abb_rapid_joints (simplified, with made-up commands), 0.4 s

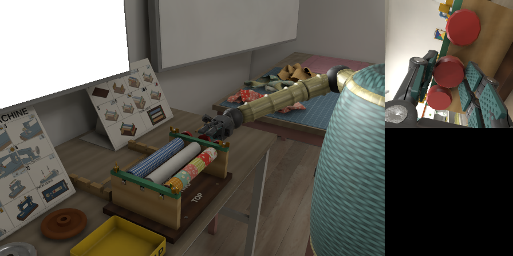R joints 82 62 76 114 6 -46 -26, 611 -93 850, -11 99 0, 1 0 -100, 45. Torso joints 502. Base. Camera 19 851 1394, 52 -75 -41, -81 -58 4
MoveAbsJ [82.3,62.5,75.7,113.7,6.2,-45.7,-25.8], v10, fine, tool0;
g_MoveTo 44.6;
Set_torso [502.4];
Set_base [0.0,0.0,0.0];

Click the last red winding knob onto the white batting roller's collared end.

MoveAbsJ [82.2,61.9,75.7,114.0,6.4,-44.9,-26.0], v20, fine, tool0;
g_MoveTo 35.8;
Set_base [-0.1,0.0,0.0];
